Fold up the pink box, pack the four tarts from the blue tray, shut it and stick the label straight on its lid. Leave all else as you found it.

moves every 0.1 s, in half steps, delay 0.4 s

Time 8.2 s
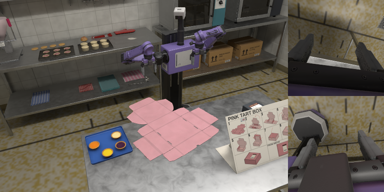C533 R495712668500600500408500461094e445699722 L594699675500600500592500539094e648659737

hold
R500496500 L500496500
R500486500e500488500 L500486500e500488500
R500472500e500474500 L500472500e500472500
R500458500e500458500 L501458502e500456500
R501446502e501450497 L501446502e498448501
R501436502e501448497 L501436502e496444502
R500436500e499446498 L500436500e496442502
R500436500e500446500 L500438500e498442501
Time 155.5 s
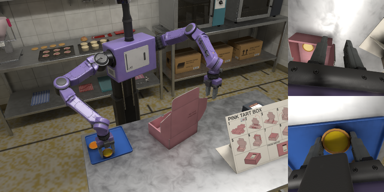C533 R429750490500600500410500456061e370659538 L587695544500600500559500420038e570619624

R505396502500494500500
R516384506500494500500
R544388514500492500500
R574408525500492500500
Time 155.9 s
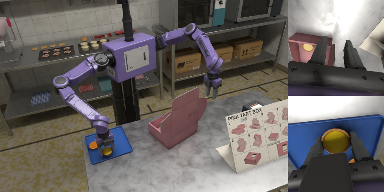C533 R429745490500600500410500456061e369657539 L587695544500600500559500420038e570619624

R603444535503492501500
R621472540501492502500e558540455
R631492542501492502500
R632500544500492500500
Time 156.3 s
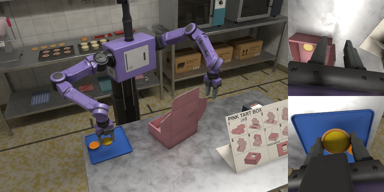C533 R433726491500600499412500452061e367652540 L587695544500600500559500420038e570619624

R632502544
R632502544499494498500
R632502544500492500500e604534462
R632500544500492500500e609534468
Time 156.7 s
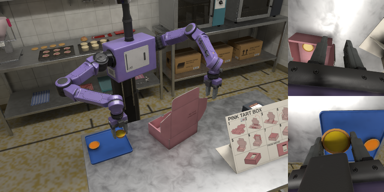C533 R456721499499600500415500447061e379660531 L587695544500600500559500420038e570619624

R632500544500492500500e612530475
R632502541499494498500e618522482
R633502537499494498500e619516490
R633504532e625512498
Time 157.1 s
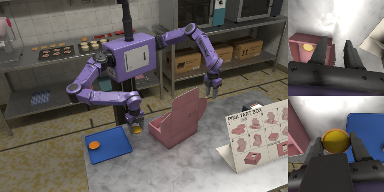C533 R479721506499600500417499444061e397665524 L587695544500600500559500420038e570619624

R635504527e628510508
R633506523e628506517
R614504517e612504522
R587502512
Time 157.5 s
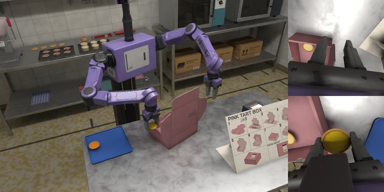C533 R499722512499600500419500441061e413668522 L587695544500600500559500420038e570619624

R552502506
hold
hold
hold
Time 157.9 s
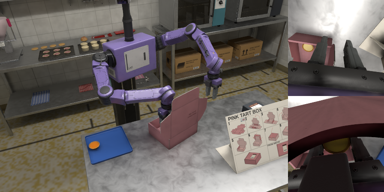C533 R520723516499600500419499441061e435669524 L587695544500600500559500420038e570619624

hold
hold
R500528500
R500560500e501528511
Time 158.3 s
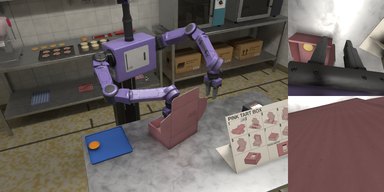C533 R525723517500600500419500441061e441669526 L587695544500600500559500420038e570619624

R498592501e504544518
R498606501e503548521
R498600501e506546522
R500584500
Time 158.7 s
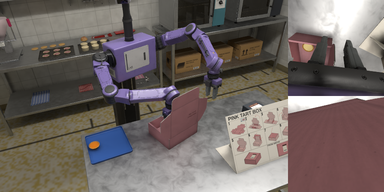C533 R525725517500600500419500441061e441669526 L587695544500600500559500420038e570619624

R501560502
R500542500
R500524500
R500514500
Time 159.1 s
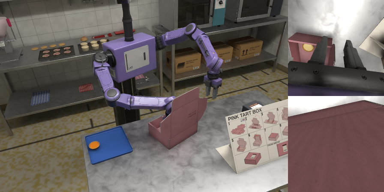C533 R525742517500600500419500441061e442677529 L587695544500600500559500420038e571619624

hold
R500502500500500500516
hold
hold
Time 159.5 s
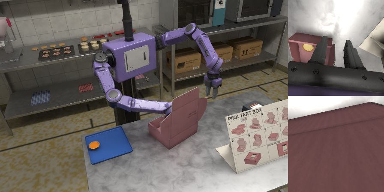C533 R525749517500600500419500441061e443680531 L587695544500600500559500420038e571619624

hold
R500498500
R498482501
R498464501500498500500
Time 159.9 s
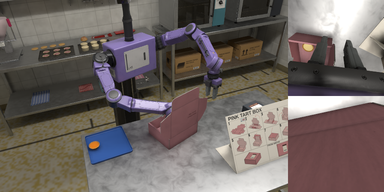C533 R525750517500600500419500441077e443680532 L587695544500600500559500420038e571619624

R500442500500492500500e490480487
R500426500500484500500e490476485
R496402500500476500500e488466479
R486384498500468500500e479456475
R455392495501462502500e450458470
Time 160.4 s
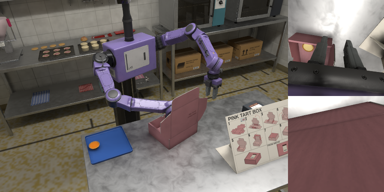C533 R525746517500600500420500441077e443679531 L587695544500600500559500420038e571619624

R421416491501458502500e419470470
R388452487501460502500e392486474
R370480487501462502503e377496483
R361498486501464502500e364498494
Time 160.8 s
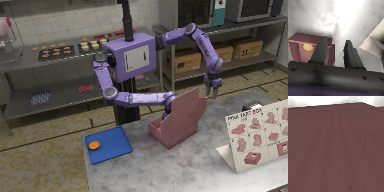C533 R523729516501600499429500429077e440674527 L587695544500600500559500420038e570619624

R360502489501466502500e367494504
R359504492501466502500e365488513
R359502492501466502500e365482524
R359502492501464502500e367472532
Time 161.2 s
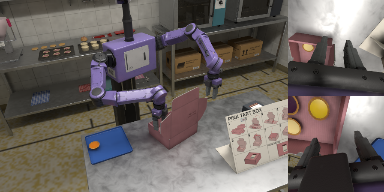C533 R505721514501600499448500415080e424670523 L587695544500600500559500420038e571619624

R358500490501464502500e371464541
R358500490501466502500e376456550
R359500492501466502500
R359500492501466502500
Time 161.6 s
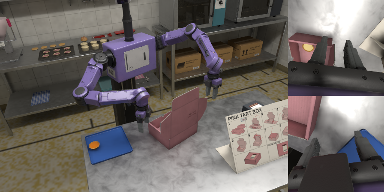C533 R481721512501600499466500406080e400669524 L587695544500600500559500420038e571619624

R359500492501464502500
R359500492501466502500
R359500492501466502500
R361500491501466502500
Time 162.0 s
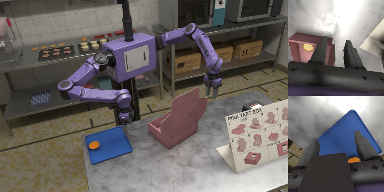C533 R454722511501600499489499401080e374659535 L587695544500600500559500420038e571619624

R361504491501466502500
R370520491501468502500e465436570
R383542491500470500500
R418558495500478500500
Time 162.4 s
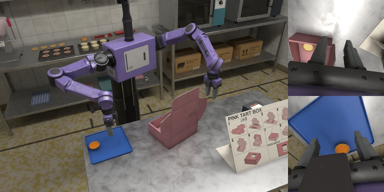C533 R433722509501600500507500400080e362648545 L587695544500600500559500420038e571619624

R454562497
R484544499
R496524500
hold
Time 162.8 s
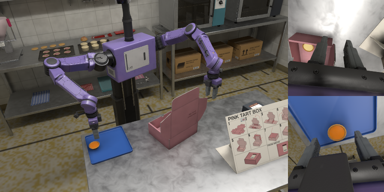C533 R411726508500600500525500403080e355637558 L587695544500600500559500420038e571619624

R501500502
hold
hold
hold
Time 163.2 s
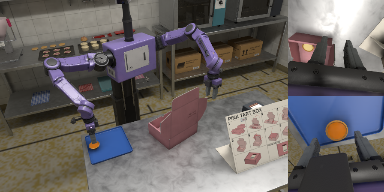C533 R408733507500600500528500404080e355637558 L587695544500600500559500420038e570619624

hold
R502500499
hold
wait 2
R494528496
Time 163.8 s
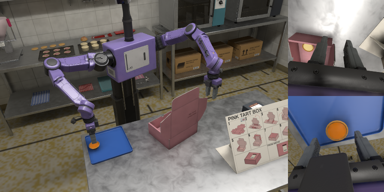C533 R408733507500600500528500404080e355637558 L587695544500600500559500420038e570619624

R488556494
R489574496
R493572499
R497558499
R498542501
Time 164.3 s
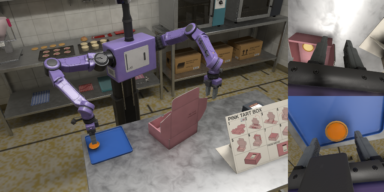C533 R408735507500600500528500404080e355637557 L587695544500600500559500420038e570619624

R501524502
R501514502
R500506500
hold
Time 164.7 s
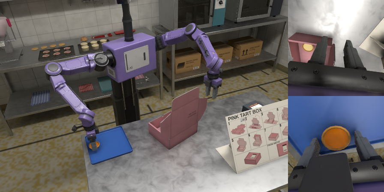C533 R406747506500600500528500404080e357642553 L587695544500600500559500420038e570619624

hold
R500500500500500500481
hold
hold
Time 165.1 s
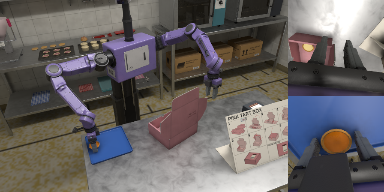C533 R406750507500600500528500404080e357644552 L587695544500600500559500420038e570619624

hold
hold
hold
hold
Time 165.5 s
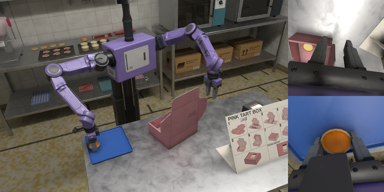C533 R406750506500600500528500404063e357644552 L587695544500600500559500420038e570619624

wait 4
R500490500
R500476500500502500500
R500448500500510500500
R501424502500520500500
R505398502500530500500
R515384504500538500500
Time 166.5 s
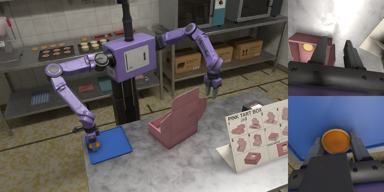C533 R406750506500600500528500404061e357644552 L587695544500600500559500420038e570619624

R538390506500544500500
R567412510503548501500
R599444513503548501500
R620472516503546501500
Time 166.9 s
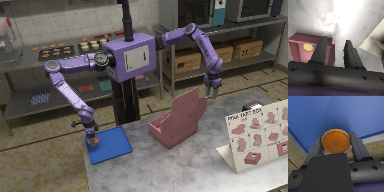C533 R407738506500600500519500402061e355639556 L587695544500600500559500420038e570619624

R635490518500544500500
R639498518500542500500
R640500520499542498500
R640500520500542500500
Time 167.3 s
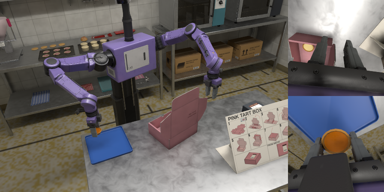C533 R416722508500600500492500400061e355638557 L587695544500600500559500420038e570619624

R640500520500542500500e595584424
R640502520500542500500e604580431
R640502520499542498500e613570440
R640502520499542498500e621558447
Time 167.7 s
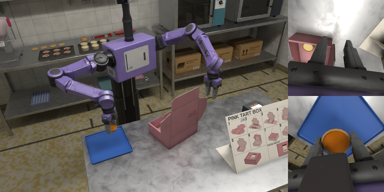C533 R439721511500600500467500406061e364650543 L587695544500600500559500420038e570619624

R639500522499542498500e627546455
R637502523500542500500e631536464
R636502530500540500500e631526473
R633502538499536498500e629518483
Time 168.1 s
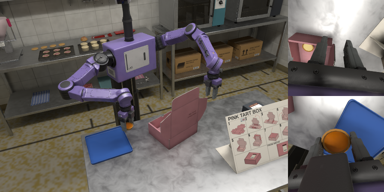C533 R466721515500600500442500418061e387666528 L587695544500600500559500420038e570619624

R629504552499524498500e625514494
R620504561e618512501
R599506559e601508507
R575506551e575506509
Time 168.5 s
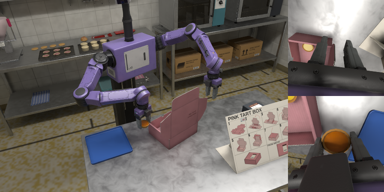C533 R487722518499600501426500433061e404670524 L587695544500600500559500420038e570619624

R543502530e544504508
R518502516499500498500
R504500505
hold
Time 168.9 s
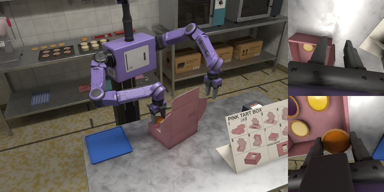C533 R508723528499600501419500441061e425673523 L587695544500600500559500420038e570619624

hold
hold
R499528498
R499560498
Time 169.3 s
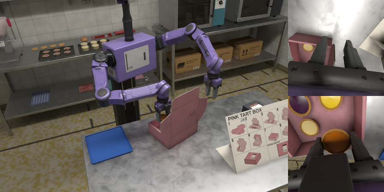C533 R514723532500600500419500441061e430673524 L587695544500600500559500420038e571619624

R499592498e498546519
R499606498e500554524
R500600500e500550524
R500584500e501538520
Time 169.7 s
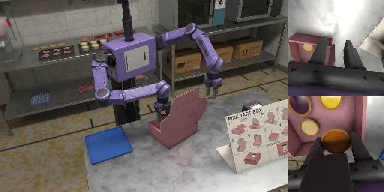C533 R514725532500600500419500441061e430675525 L587695544500600500559500420038e571619624

R501562502e501526515
R498542501e501518511
R500524500
R498514501
